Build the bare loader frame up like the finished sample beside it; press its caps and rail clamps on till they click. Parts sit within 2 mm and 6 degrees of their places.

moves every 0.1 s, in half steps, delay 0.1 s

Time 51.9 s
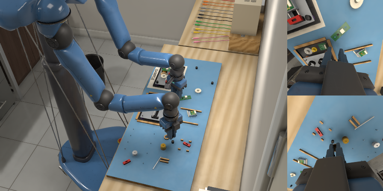C544 R509830522500600500415500447010e435788542 L523835590499600500567500426025e458790636

R450502619503534500500 L603500568501544499500
R450500619501534501500 L603500568500544500500
R452500620501534501500 L603498568500544500500
R453502619501534501500 L602498566500542497500
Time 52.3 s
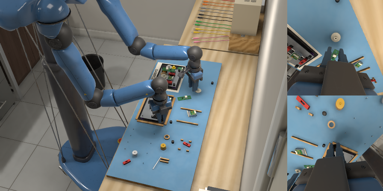C544 R498830548500600500404500471010e423793550 L546835605499600500539500408025e472785637

R451504615501530501500 L601502564500540497500
R453506610501528501500 L596508561501538499500
R461512591503526500500 L576512549501536499500
R474520565503526500500 L548520530501532499500
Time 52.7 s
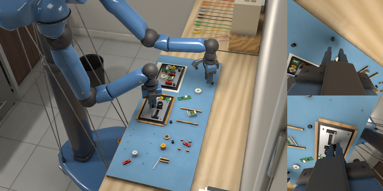C544 R487831574500600500400500495010e413794555 L569836621499600500506500400025e492772640

R484520536501520501500 L523520513501524499500
R494514513 L507512501
R499508501 L501508499
R500506500 L499506499499500499500
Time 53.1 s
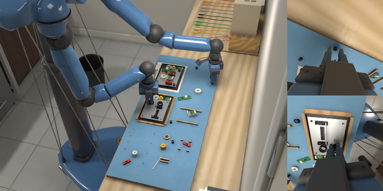C544 R485835579500600500400500504010e411795555 L572840622500600500496500400025e496769640

R500504500
hold
L500500500
hold
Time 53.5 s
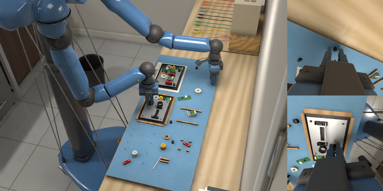C544 R485835579500600500400500504010e411795555 L572840622500600500496500400025e495770640

hold
R499500501 L499502499
R499502501499500499500 L497506500
R499502501 L497510500501500501500
R499504501 L497510500
R499506501 L500506500
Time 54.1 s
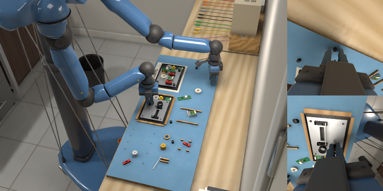C544 R485836579500600500400500504010e411795555 L572842622499600500496500400025e496769640

R500506500 L500508500
R500508500 L500508500
R500508500 L500506500
R500508500 L500504500
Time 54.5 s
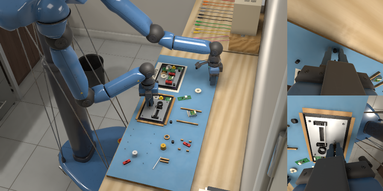C544 R485838579500600500400500504010e411795555 L572844622499600500496500400025e496769640

R500508500 L500502500
R500508500
R500508500
R500506500
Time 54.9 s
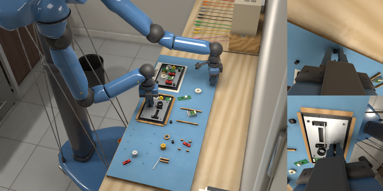C544 R485839579500600500400500504010e410795555 L572844622499600500496500400025e496769640

hold
hold
R500500500500500500510 L500500500500500500475
R500500500500500500506
hold
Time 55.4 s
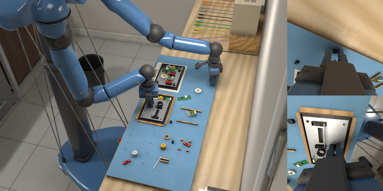C544 R485840579500600500400500504012e410795555 L572845622499600500496500400025e496769640

hold
hold
hold
R499496499 L499496499
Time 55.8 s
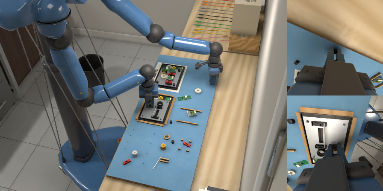C544 R485840579500600500400500504016e410795555 L572845622499600500496500400012e496769640

R497480497500494500500 L496476499
R495464488500484500520 L487456494
R487462448500470500500 L458446476
R475470405500458500500 L424450456
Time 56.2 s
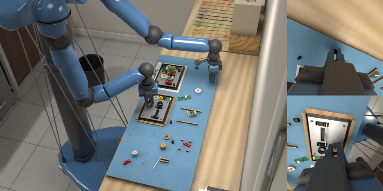C544 R484834574500600500400500491026e409795554 L568836620500600500496500400012e491774640

R466484382500454500500 L400468443
R466494373500456500500 L387486437
R467500372500456500500 L383498436
R467500372497452500500 L386502436
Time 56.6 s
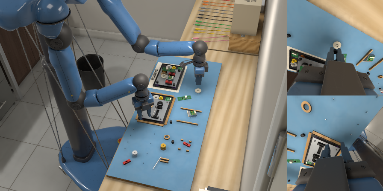C544 R478831550501600501407501462036e402795552 L548832608500600501496501400012e477783638

R467500372497452500500 L386504436
R467502372497454500500 L386504436
R467506374497458500500 L387504437
R469508384497462500500 L396508442
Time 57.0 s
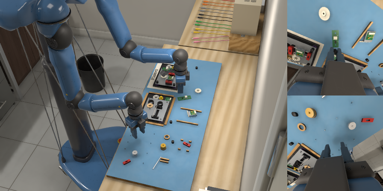C544 R470832519501600501429502429036e400795552 L520832593500600501496501400012e457791638

R477514415497466500500 L421516456
R487520448499470501500 L449522470
R496516478499480501500 L475518486
R500510494 L493512496
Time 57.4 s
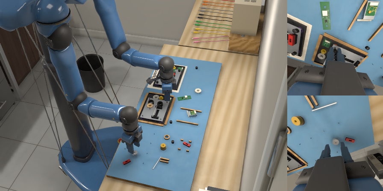C544 R466835506500600502446502416036e403795551 L508836586500600501496501400012e450792639

R500508500497500500500 L500508500
R500506500 L500506500
hold
hold
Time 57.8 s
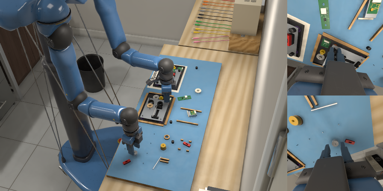C544 R466837506500600500446500416036e402795551 L508837586499600500496500400012e450792639

hold
hold
R500504500 L500500503499500499500
R501508499 L499500504
R501510499 L497502503
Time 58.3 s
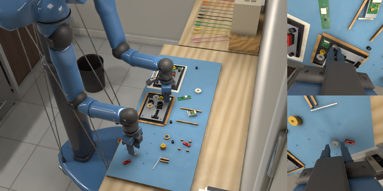C544 R466838506500600500446500416036e402795551 L508837586500600500496500400012e450792640

R500508500 L500504500
R500508500 L500508500
R500508500 L500510500
R500508500 L500510500
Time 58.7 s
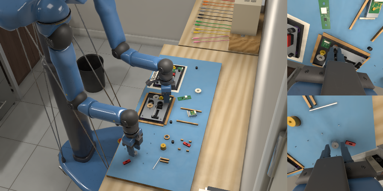C544 R467840506500600500446500416036e402795551 L507839586500600500496500400012e450793640

R499508501 L499508501
R499508501 L499504501
R500508500
R500506500
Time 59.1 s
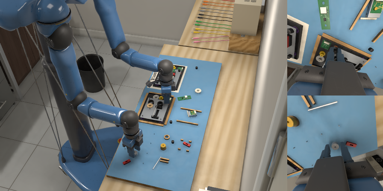C544 R467841506500600500446500416036e402795551 L508840586500600500496500400012e449793640

hold
hold
L499506499
L499510499
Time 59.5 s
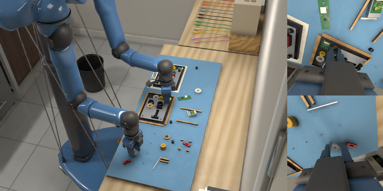C544 R467842506500600500446500416036e402795551 L508840586500600500496500400012e449793640

L500514500
L499520501
L499524501
L499530501
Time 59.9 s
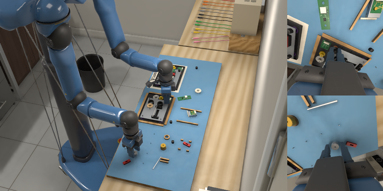C544 R466842506500600500446501416036e402795551 L508840586501600499496499400012e449792640

hold
R501500499499500501500
hold
R503500500
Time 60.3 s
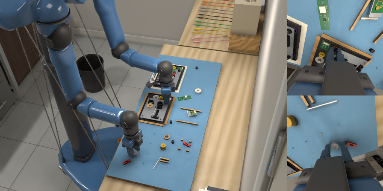C544 R466842506500600500446500416036e402795552 L508841586501600500496500400012e449793640

L499520501
L499510501
L499502501501500501510
L499500501501500501506
hold
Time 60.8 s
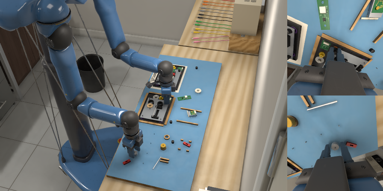C544 R467842506500600500446500416036e402795551 L508841586500600500496500400012e449793640

hold
L500498500
L500492500
L500484500
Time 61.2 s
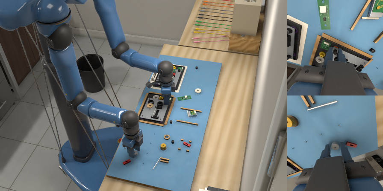C544 R466842506500600500446500416036e402795551 L507841586500600500496500400018e449793640

L500480500
L500482500
L500490500
hold
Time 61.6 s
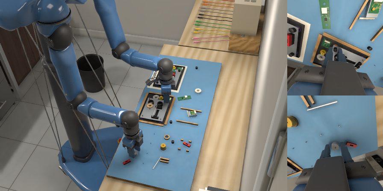C544 R466842506500600500446500416036e402795551 L507837586500600500496500400018e450793640

L500500500500500500482
hold
hold
hold
hold
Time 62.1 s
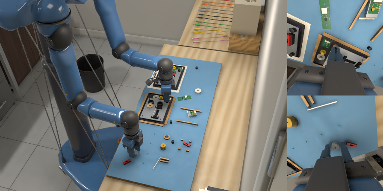C544 R467842506500600500446500416036e402795551 L507837586500600500496500400000e450792640

hold
hold
L500504500
L500508500
L500510500
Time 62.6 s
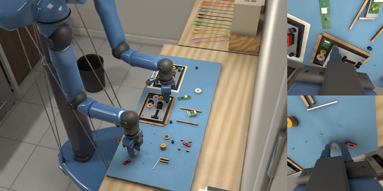C544 R466842506500600500446500416036e402795551 L507838586500600500496500400000e450792640

L500512500
L500516500
L500522500
L500526500
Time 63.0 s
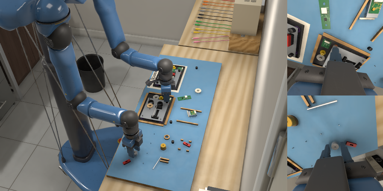C544 R466842506500600500446500416036e402795551 L508838586501600500496500400000e450792640

L500530500
hold
hold
hold
L500514500
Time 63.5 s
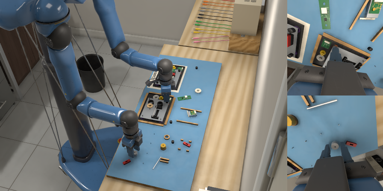C544 R466842506500600500446500416036e402795551 L508839586501600500496500400000e450792640

R504500498501500501481 L500502500
L500500500
hold
hold
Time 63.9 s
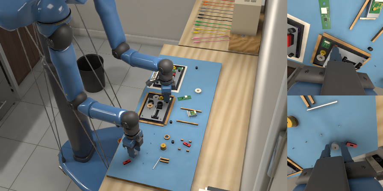C544 R467842506499600500446500416025e402795551 L508838586500600500496500400000e450793640

hold
hold
R500498500500500500493 L500498500500500500525
R501480501500504500504 L505482507500504500500
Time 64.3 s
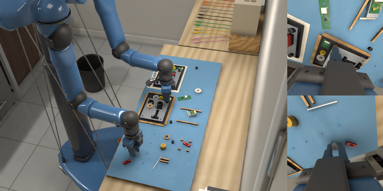C544 R466842506500600500446500416023e402795551 L508838586500600500496500400000e450793640

R505460510500512500500 L512466519500510500500
R516446539500522500500 L530466548500514500500
R529444569500530500500 L550476579500516500500
R541462595500530500500 L562486598500518500500
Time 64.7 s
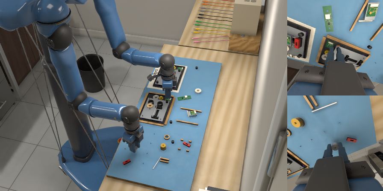C544 R468834510500600500438500421023e403795551 L511833591500600500489500401019e451792641

R546484611500528500500 L565496604500518500500
R549496616501528499500 L568500604500518500500
R550500615503528500500 L568500604500520500500
R549502616503530500500 L568500604501520499500
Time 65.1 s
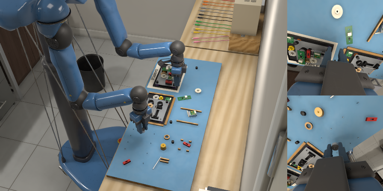C544 R478829533500600499422499437023e404795551 L525831614500600499476499403025e455792645

R549502616501530499500 L567502605503518500500
R549500616501528499500 L568500607503518500500
R549500616503528500500 L568502607501518499500
R548504612503526500500 L565512601501518499500
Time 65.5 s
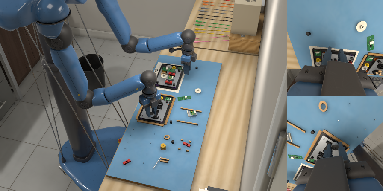C544 R490829561500600499409499458023e416794554 L542831640500600500460499408025e466789651

R544508604501522499500 L558522589501518499500
R533514577501520499500 L540532560501518499500
R521520548501520499500 L520538531501514499500
R510518522501514499500 L508528509501508499500
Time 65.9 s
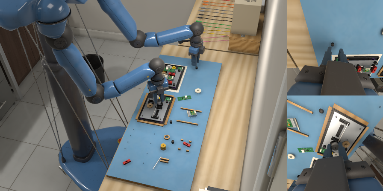C544 R498831580500600499404500472023e423792558 L552836656500600499449499414025e473786655

R500510506 L500512500
R499506499 L499506499
R500506500 L500506500
hold
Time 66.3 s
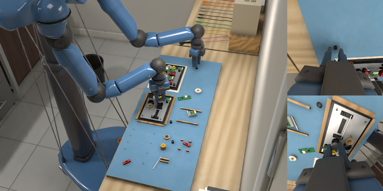C544 R499834582500600500402500478023e424792559 L553840657500600500446500416025e473786656

hold
hold
hold
L499500499
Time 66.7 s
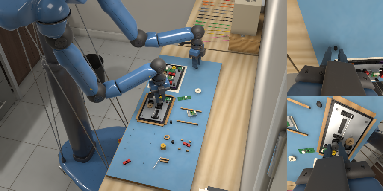C544 R499834582500600500402500478023e424792559 L553840657500600500446500416025e473786656

R499500499 L499504499
R497500497501500501500 L497508500500500503500
R499502499 L497510500
R500504500 L500508500500500500500
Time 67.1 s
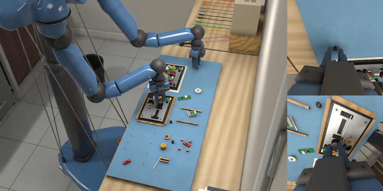C544 R499834582500600501402500478023e424792559 L553842657499600500446500416025e474786656

R500506500 L500508500
R499508499 L499508499
R499510499 L499506499
R500510500 L500506500
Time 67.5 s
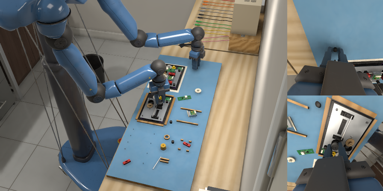C544 R499836582500600501402500478023e424792559 L553844657499600500446500416025e473786655

R500510500 L500504500
R500510500
hold
hold
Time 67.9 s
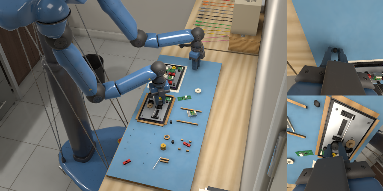C544 R499838582500600501402500478023e423792559 L553844657500600500446500416025e473786655

R500502500500500500510 L500500500500500500475
R500502500500500500506
hold
hold
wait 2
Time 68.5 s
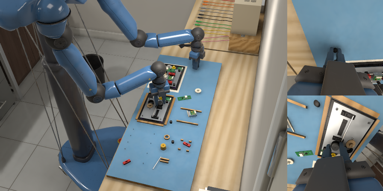C544 R499838582500600501402500478029e423792559 L553844657500600500446500416012e473786655

R499496499 L500496500
R499482499500494500500 L499478499500502500500
R498470496500486500487 L493458493500506500500
R499470475500466500500 L472442475500512500500
